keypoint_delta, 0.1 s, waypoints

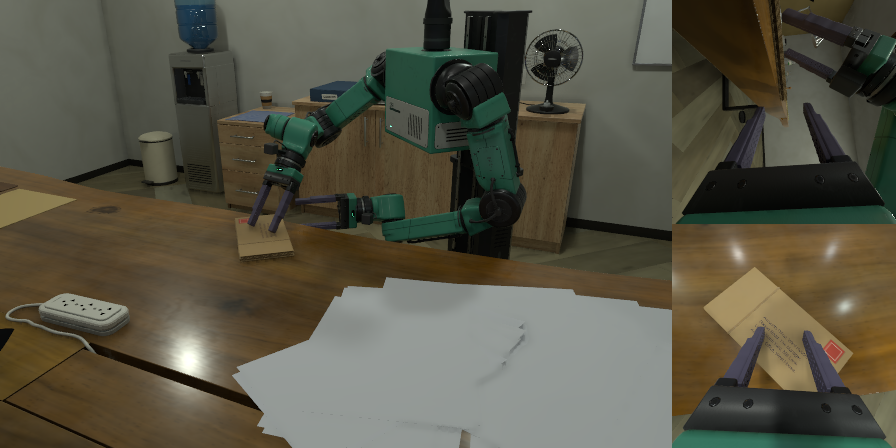R -175 457 1118, -39 77 -50, -78 0 62, 56. L -98 478 1227, -99 0 -15, 0 -100 0, 56. Camera 485, -1 38 92, 100 2 0

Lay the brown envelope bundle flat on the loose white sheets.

R547504524509505505511505493 L494500498500500502500500501
